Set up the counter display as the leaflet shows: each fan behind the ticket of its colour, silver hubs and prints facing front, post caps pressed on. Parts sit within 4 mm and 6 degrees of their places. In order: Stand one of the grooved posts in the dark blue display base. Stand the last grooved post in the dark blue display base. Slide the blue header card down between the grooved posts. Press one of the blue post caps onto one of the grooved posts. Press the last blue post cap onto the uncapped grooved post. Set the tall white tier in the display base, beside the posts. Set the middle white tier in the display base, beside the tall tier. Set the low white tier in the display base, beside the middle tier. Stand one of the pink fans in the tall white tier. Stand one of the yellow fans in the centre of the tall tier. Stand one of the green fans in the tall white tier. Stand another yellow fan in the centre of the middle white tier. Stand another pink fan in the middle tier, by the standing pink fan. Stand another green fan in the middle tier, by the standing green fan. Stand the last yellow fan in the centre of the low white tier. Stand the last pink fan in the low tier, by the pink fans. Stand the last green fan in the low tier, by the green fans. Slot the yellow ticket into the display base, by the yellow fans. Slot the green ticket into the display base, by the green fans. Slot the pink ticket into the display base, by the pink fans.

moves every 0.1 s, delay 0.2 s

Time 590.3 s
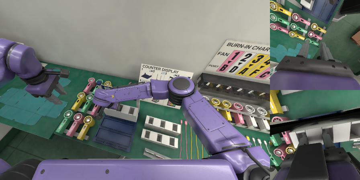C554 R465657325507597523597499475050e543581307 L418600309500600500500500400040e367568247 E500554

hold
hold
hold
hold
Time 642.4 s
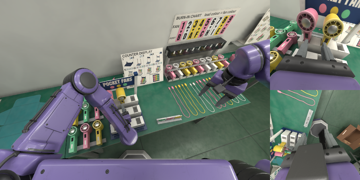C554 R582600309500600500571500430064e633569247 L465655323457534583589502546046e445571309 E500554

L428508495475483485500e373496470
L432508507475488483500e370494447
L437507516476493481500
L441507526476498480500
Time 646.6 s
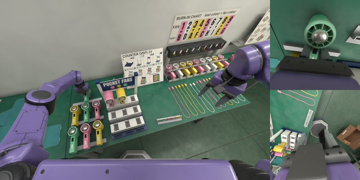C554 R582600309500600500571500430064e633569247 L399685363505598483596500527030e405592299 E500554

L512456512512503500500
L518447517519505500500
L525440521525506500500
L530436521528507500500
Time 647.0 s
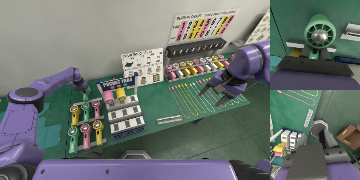C554 R582600309500600500571500430064e633569247 L401675365504599489597499525030e398583296 E500554

L535434519529506499500
L537434515529506498500e474482471
L539435511529505498500
L540435506528504498500
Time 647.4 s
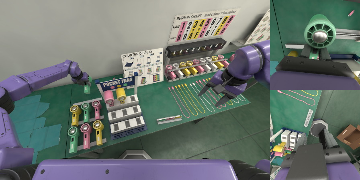C554 R582600309500600500571500430064e633569247 L412651374504597525599492515030e383568284 E500554

L542436502528503498500
L544438497527502498500
L546440493526502497500
L548442489525501497500
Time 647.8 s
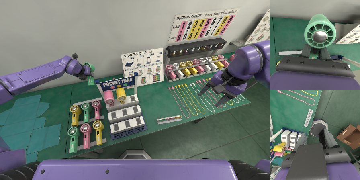C554 R582600309500600500571500430064e633569247 L424631376508584553599487507030e378565276 E500554

L549445485525500498500
L550449480524499498500
L553454476524498499500
L555459472523497499500
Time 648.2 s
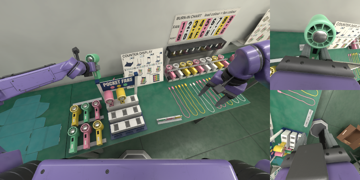C554 R582600309500600500571500430064e633569247 L440610373510564576598483501030e376563272 E500554

L557469469521496500500e526489532
L557479466520494501500
L557494465517493503500
L555508465515492504500
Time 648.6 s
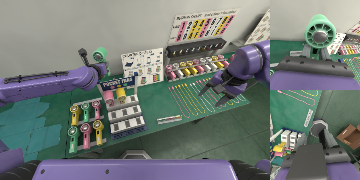C554 R582600309500600500571500430064e633569247 L462594362507537592598482500030e383558282 E500554

L551525469511491506500
L546539473508490506500
L539551479505490507500
L532559483503490507500
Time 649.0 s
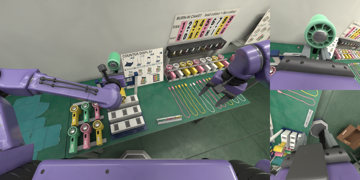C554 R582600309500600500571500430064e633569247 L481598350497521598599486506030e411551300 E500554

L525565489500490507500
L520567493499491506500
L515564498498492506500
L510558503498493505500
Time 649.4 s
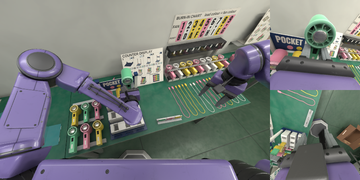C554 R582600309500600500571500430064e633569247 L491616345484516597598492517030e435555307 E500554

L504545509498495503500
L499531514498497502500
L496518515
L495509512
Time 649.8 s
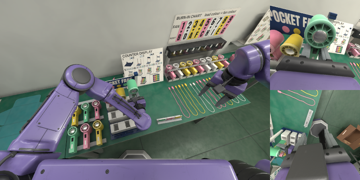C554 R582600309500600500571500430064e633569247 L495637346474516595596499526030e450570308 E500554

L497504507
hold
hold
hold
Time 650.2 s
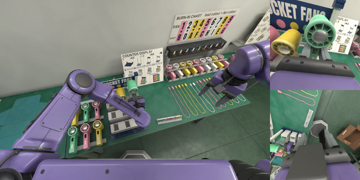C554 R582600309500600500571500430064e633569247 L494642350473517595596500527030e448575309 E500554

hold
hold
hold
hold
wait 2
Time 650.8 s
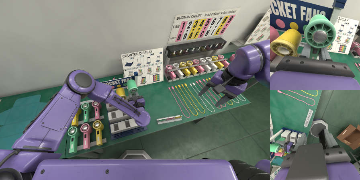C554 R582600309500600500571500430064e633569247 L494642350473517595596500527030e448575309 E500554

L500503499
L500507499
L500515499
L500521499
L500525499
L500525499
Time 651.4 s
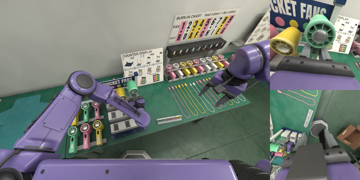C554 R582600309500600500571500430064e633569247 L494645350473517595596500527030e449578308 E500554

L500521499
L500516500
L500509500
hold
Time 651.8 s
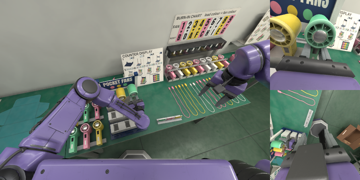C554 R582600309500600500571500430064e633569247 L494653350473517595596500527030e451584307 E500554

hold
hold
L499500500500500500516
hold
hold
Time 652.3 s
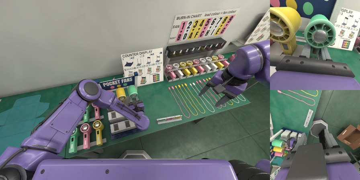C554 R582600309500600500571500430064e633569247 L494655350473517595596500527030e451585307 E500554

hold
L501499497
L502499492
L504497483
L506495473
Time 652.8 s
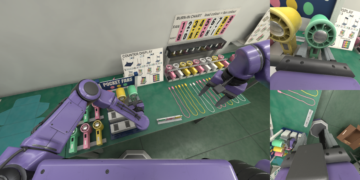C554 R582600309500600500571500430064e633569247 L494655350473517595596500527046e451585307 E500554

L503495463497498500500
L495496456491495501500
L479498452483490501500
L462501449476486501500
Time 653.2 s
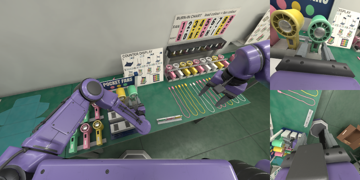C554 R582600309500600500571500430064e633569247 L496653340473519594596500528046e456581307 E500554

L446504452470483500500
L436507458467482498500
L431509467466482495500
L428511476467484492500
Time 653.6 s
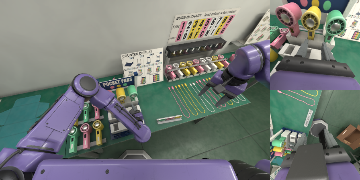C554 R582600309500600500571500430064e633569247 L485654324461541582592509539046e448579309 E500554

L426511484469486489500
L426512491470488487500
L427511497472491485500
L429511502474494484500
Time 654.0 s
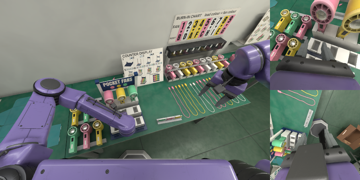C554 R582600309500600500571500430064e633569247 L457658314453575546584521551046e402584299 E500554

L430510506475496482500
L431509507476498481500
L431507508476501480500
L432505507477504479500
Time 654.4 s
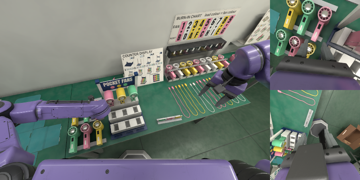C554 R582600309500600500571500430064e634569247 L436661315465592519584522550046e380584278 E500554

L433503506477507478500
L434502503477510478500
L441503501479511480500
L452508499482511483500
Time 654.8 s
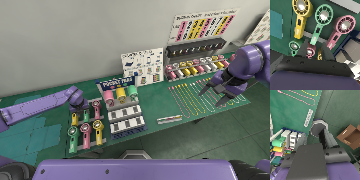C554 R582600309500600500571500430064e633569247 L409664317493599488591512540046e369579258 E500554

L468511499488508489500
L483513499494505494500
L494510499
L499506499
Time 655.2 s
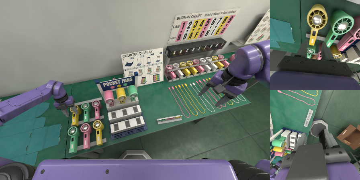C554 R582600309500600500571500430064e634569247 L393666317509594468596500528046e370579261 E500554

hold
hold
hold
L500504500
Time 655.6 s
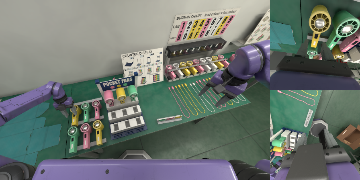C554 R582600309500600500571500430064e633569247 L392668317510594467596500527046e370580261 E500554

L501509500
L501517499
L501523500
L500528500e505513508
L500528500
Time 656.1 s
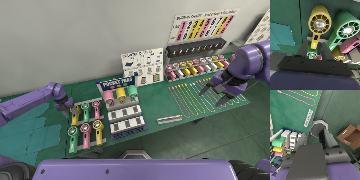C554 R582600309500600500571500430064e633569247 L392671317509594467596500527046e371581262 E500554

L500525500
L500518500
L500511500
hold
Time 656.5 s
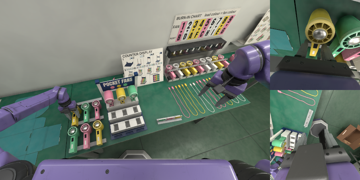C554 R582600309500600500571500430064e633569247 L392682317510594467596500527046e373586266 E500554

hold
hold
L500500499500500500460
L500500500500500500460
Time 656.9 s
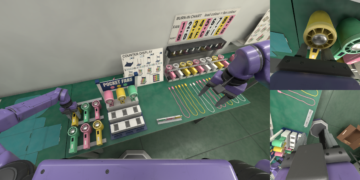C554 R582600309500600500571500430064e633569247 L392684317509594467596500527046e373586266 E500554

L500500500500500500469
hold
L500499500
L500495500
L500489500
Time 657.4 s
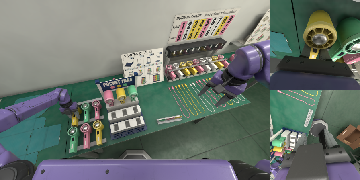C554 R582600309500600500571500430064e633569247 L392684317509594467596500527030e373586266 E500554

L501477500501499501500
L502465501503498503500
L504450502506496505500
L506439502509494508500
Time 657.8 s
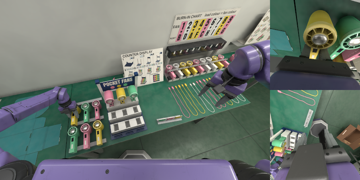C554 R582600309500600500571500430064e633569247 L392677317509595469596501528030e371583263 E500554

L511432503511492510500
L516430503513491512500
L524430504514491513500
L530432504515492514500
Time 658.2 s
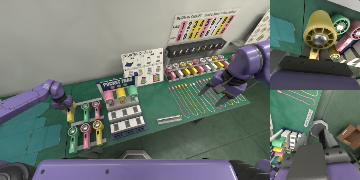C554 R582600309500600500571500430064e633569247 L395658318501598480593506535030e368578255 E500554

L537436504515493515500
L543441504516494515500
L550447504516495516500
L556453505517496515500e513493545
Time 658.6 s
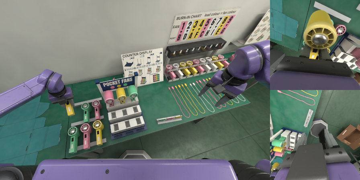C554 R582600309500600500571500430064e633569247 L407632319483599500587515547030e367573252 E500554

L562460504517497515500e522490558
L567468504517499514500e531484566
L570476504517501514500e544476572
L571483503517502513500e557474572
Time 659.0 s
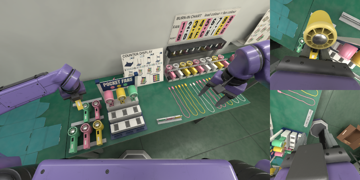C554 R582600309500600500571500430064e633569247 L425618321467593516582520554030e371571264 E500554

L573492502517503512500e569472568
L573499501517505511500e580472560
L573508501518507510500e587473550
L571516500519509509500e591481539
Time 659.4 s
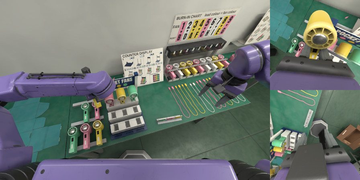C554 R582600309500600500571500430064e633569247 L450613322453581535580522556030e389562289 E500554

L567526500520512507500e591493528
L560536498522514505500
L548547497523517503500
L533555495524519501500
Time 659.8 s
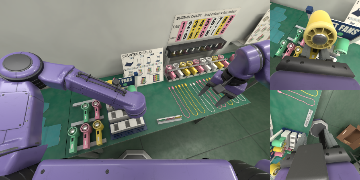C554 R582600309500600500571500430064e633569247 L474619322449564558583519552030e421554305 E500554

L515558496522519498500
L499556497520518496500
L490546503514514496500
L487535509509509498500
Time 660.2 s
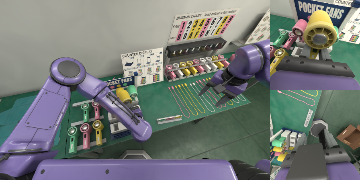C554 R582600309500600500571500430064e633569247 L485640321466540585594504535030e448564308 E500554

L489521512
L493512511501502500500
L497505507
hold
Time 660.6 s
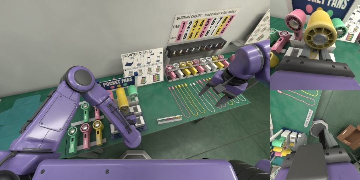C554 R582600309500600500571500430064e633569247 L481650325474534591596500527030e448570309 E500554

hold
hold
L500503500
L500508500
L500515500
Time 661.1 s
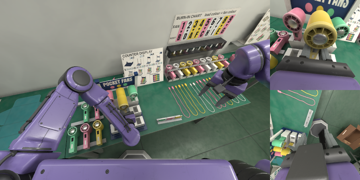C554 R582600309500600500571500430064e633569247 L481650326475534591596500527030e447571309 E500554

L500521499
L500524499
L500525499
L500522500
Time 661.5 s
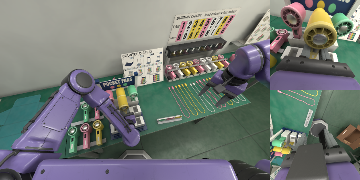C554 R582600309500600500571500430064e633569247 L481655326475534591596500527030e448574309 E500554

L500517500
L500509500
hold
L500500499
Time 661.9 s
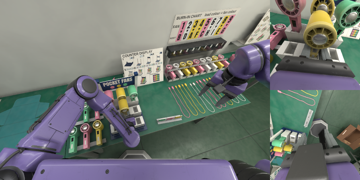C554 R582600309500600500571500430064e633569247 L481663326475534591596500527030e450582308 E500554

hold
hold
L500500500500500499516
hold
hold
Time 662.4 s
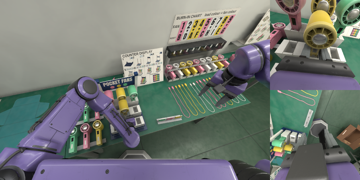C554 R582600309500600500571500430064e633569247 L481664325475534591596500527035e450582308 E500554

hold
L500499497
L501498493
L504495485
L506491476
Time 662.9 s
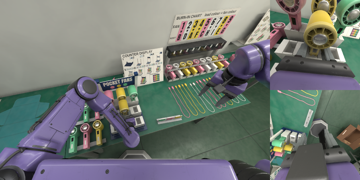C554 R582600309500600500571500430064e633569247 L481664325475534591596499527046e449582308 E500554

L508488471
L508487472499499501500
L506482475495497501500
L502474477489493502500
